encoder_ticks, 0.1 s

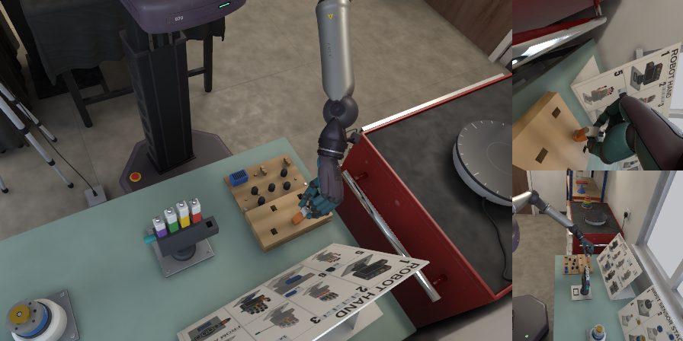R joints -57 94 -59 82 33 18 18, 619 38 87, -7 -59 -80, 99 -13 1, 7, tips 15 31 124, 15 63 125, 6 43 73, -10 40 65, -21 39 59. Torso joints 872. Base. Camera 816 -347 839, -39 38 -84, 57 81 11
1398,3117,1377,2983,2423,2250,2249,7,15,31,124,15,63,125,6,43,73,-10,40,65,-21,39,59,872,0,0,2048

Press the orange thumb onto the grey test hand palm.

1397,3109,1376,2988,2421,2251,2245,0,16,47,119,17,49,120,6,43,71,-10,40,63,-21,39,56,872,0,0,2048
